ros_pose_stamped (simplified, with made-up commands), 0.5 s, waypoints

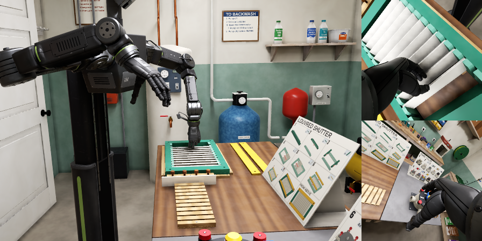R 401 -439 413, 0 0 -100, 100 0 0, 81, tips 13 -10 103, 18 89 104, 3 90 105, -11 90 102, -24 88 86. L 264 350 56, -24 59 -77, -29 72 63, 16, tips 13 -26 104, 20 -53 105, 5 -55 105, -8 -34 54, -18 -32 49. Base. Camera 747 -1185 539, -32 92 -21, 94 33 -2
right_pose: {position: {x: 0.4007, y: -0.4394, z: 0.4131}, orientation: {x: -0.707, y: -0.707, z: 0.001, w: 0.001}}
right_gripper: {position: 0.0806}
right_thumb: {thumb_x: 0.0126, thumb_y: -0.0104, thumb_z: 0.1033}
right_index: {index_x: 0.0177, index_y: 0.0890, index_z: 0.1043}
right_middle: {middle_x: 0.0033, middle_y: 0.0896, middle_z: 0.1053}
right_ring: {ring_x: -0.0105, ring_y: 0.0899, ring_z: 0.1022}
right_little: {little_x: -0.0237, little_y: 0.0878, little_z: 0.0858}
left_pose: {position: {x: 0.2638, y: 0.3500, z: 0.0560}, orientation: {x: 0.180, y: -0.924, z: -0.330, w: 0.067}}
left_gripper: {position: 0.0162}
left_thumb: {thumb_x: 0.0128, thumb_y: -0.0257, thumb_z: 0.1045}
left_index: {index_x: 0.0202, index_y: -0.0535, index_z: 0.1050}
left_middle: {middle_x: 0.0051, middle_y: -0.0555, middle_z: 0.1049}
left_ring: {ring_x: -0.0080, ring_y: -0.0338, ring_z: 0.0538}
left_little: {little_x: -0.0177, little_y: -0.0324, little_z: 0.0490}
base: {forward: 0.0000, left: 0.0000, turn_left: 0.000}

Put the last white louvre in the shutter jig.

right_pose: {position: {x: 0.4002, y: -0.4392, z: 0.4135}, orientation: {x: -0.707, y: -0.707, z: 0.001, w: 0.001}}
left_pose: {position: {x: 0.2876, y: 0.2702, z: 0.0912}, orientation: {x: 0.184, y: -0.949, z: -0.252, w: 0.051}}
left_gripper: {position: 0.0151}
left_thumb: {thumb_x: 0.0127, thumb_y: -0.0256, thumb_z: 0.1045}
left_index: {index_x: 0.0202, index_y: -0.0526, index_z: 0.1050}
left_middle: {middle_x: 0.0052, middle_y: -0.0533, middle_z: 0.1053}
left_ring: {ring_x: -0.0080, ring_y: -0.0337, ring_z: 0.0552}
left_little: {little_x: -0.0173, little_y: -0.0324, little_z: 0.0494}
base: {forward: 0.0001, left: -0.0001, turn_left: 0.000}
